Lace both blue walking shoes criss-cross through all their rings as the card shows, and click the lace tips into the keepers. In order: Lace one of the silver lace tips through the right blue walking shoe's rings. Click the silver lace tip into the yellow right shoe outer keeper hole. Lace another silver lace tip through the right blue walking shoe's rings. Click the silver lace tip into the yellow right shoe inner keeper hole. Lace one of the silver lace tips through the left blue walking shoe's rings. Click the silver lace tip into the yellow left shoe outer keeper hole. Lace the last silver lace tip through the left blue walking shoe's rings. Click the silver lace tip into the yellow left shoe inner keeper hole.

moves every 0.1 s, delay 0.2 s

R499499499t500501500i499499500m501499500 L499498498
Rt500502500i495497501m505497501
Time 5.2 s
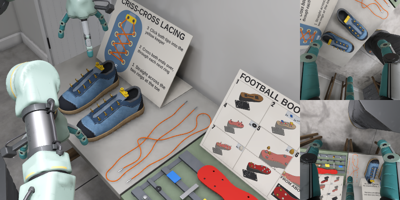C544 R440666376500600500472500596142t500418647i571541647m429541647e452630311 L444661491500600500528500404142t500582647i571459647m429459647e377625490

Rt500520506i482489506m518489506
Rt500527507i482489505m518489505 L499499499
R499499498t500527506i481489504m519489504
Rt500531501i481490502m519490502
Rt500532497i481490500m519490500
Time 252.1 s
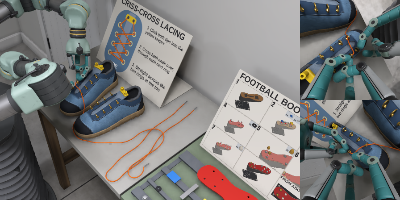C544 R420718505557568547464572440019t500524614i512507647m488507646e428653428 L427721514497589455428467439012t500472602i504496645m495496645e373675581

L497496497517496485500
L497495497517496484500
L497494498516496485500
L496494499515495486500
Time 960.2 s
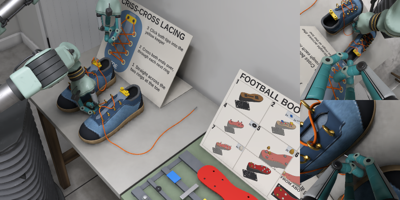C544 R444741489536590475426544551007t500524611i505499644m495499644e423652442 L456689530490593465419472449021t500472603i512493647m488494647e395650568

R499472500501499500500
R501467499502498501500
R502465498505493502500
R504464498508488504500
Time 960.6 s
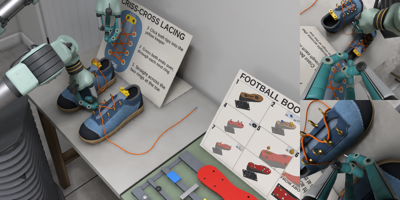C544 R444733490536590476425543551007t500524611i505499644m495499644e422648441 L456689530490593465419472449021t500472601i512493647m488494647e395650568

R506464497511483506500 Lt500500501
R507466495514479507500 L499498498t500500502
R509469495516477508500t500500501i496502498m503503498
R509472495517476508500t500500499i494504496m505505496 L499499496498500500500
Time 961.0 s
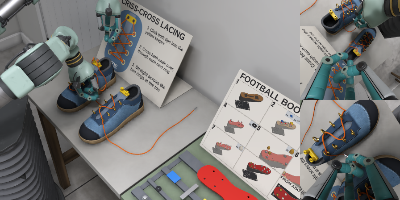C544 R446722490534593489417535543007t500524611i505499644m495499644e423641432 L456689530490593465419472449021t500471601i512493647m488494647e395650568

R509475496517476509500i491505495m507507496 L500499488494501501500
R508478496516475509500i489503494m510505494 L502500478489502501500t500500498
R509481496516476509500i487500493m513501493 L504501465484503502500
R509482496517476508500t500500501i485495491m516497492 L506503455480503502500
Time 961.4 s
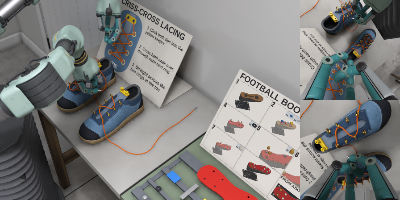C544 R448713489524596516405520524010t500524610i505505644m494505644e428641413 L456689528489592462419469450021t500472603i512493647m488494647e396650568

R510483496517476508500 L506504450479503502500
R509484497517476508500 L506504451479503502500
R510484498517476508500 L504504457481503501500t500500501
R510485499517475508500 L503505464483502501500t500500502
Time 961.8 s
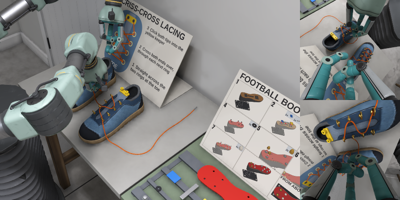C544 R451707489507592538400508499010t500524611i505505644m495505644e433649399 L458690514485581444418458461021t500472601i512493647m488494647e400657567

R510487499517475508500 L502505473487501501500
R510489499517475509500 L501504479491501501500
R510490499517476509500 L500502486
R510491500517476508500 L499501491497500500500t500500498
